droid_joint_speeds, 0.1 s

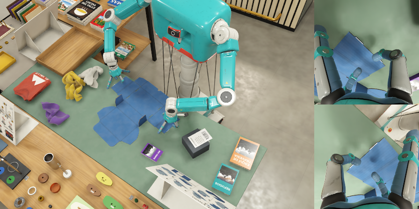R joints 40 48 -61 93 65 -72 -43, 426 -256 29, -1 11 -99, -1 99 11, 36, tips 0 -25 111, 96 0 109, 0 25 111, -96 0 109. L joints 40 46 -60 94 62 -74 -38, 426 234 32, 1 -12 -99, -2 99 -12, 36, tips 0 25 111, 96 0 108, 0 -25 111, -97 0 108. Torso joints 543. Base. Camera 994 894 1501, -34 -46 -82, -72 69 -8

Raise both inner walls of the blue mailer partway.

[0.01, 0.02, -0.01, 0.04, -0.03, -0.03, 0.05, 0.71, 0.000, 0.000, 0.000, 0.000, 0.000, 0.000, 0.000, 0.000, 0.000, 0.000, 0.000, 0.000, -0.01, 0.01, 0.00, 0.02, 0.00, 0.00, 0.01, 0.71, 0.000, 0.000, 0.000, 0.000, 0.000, 0.000, 0.000, 0.000, 0.000, 0.000, 0.000, 0.000, 0.000, 0.000, 0.000, 0.00]
